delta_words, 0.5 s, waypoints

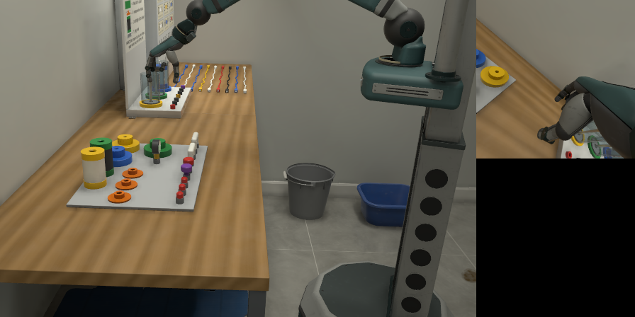R -231 335 1519, 0 100 0, -100 0 9, 44, tips 15 6 124, 15 87 125, 6 44 74. Base. Camera 518, 1 37 93, 100 -3 0

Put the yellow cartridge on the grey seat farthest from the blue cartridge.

R left 1 down 2 away 3 tipaway 0 open 1t500500500i500500500m500500500 B501500536
